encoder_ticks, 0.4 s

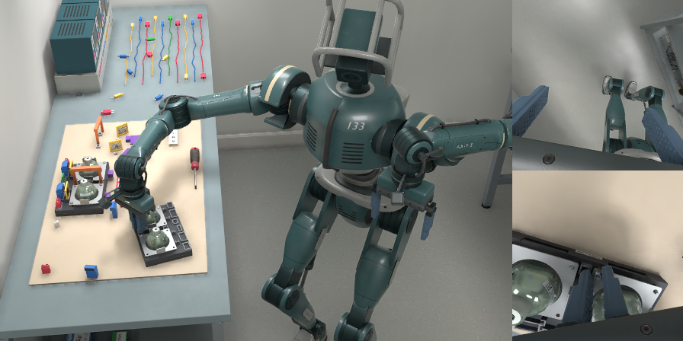R joints 72 55 -69 80 -101 94 24, 520 -374 50, -1 0 -100, -3 -100 0, 13. L joints -13 128 36 105 131 -96 34, 365 316 323, 0 0 -100, 0 -100 0, 110. Torso joints 371. Base. Camera 1443 740 1339, -63 -48 -61, -60 80 -1
2865,2669,1262,2954,895,3121,2325,13,1904,3501,2453,3243,3533,954,2430,110,371,0,0,2048

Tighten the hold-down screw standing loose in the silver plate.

2877,2674,1243,2956,905,3110,1729,13,1904,3501,2453,3243,3533,954,2430,110,371,0,0,2048
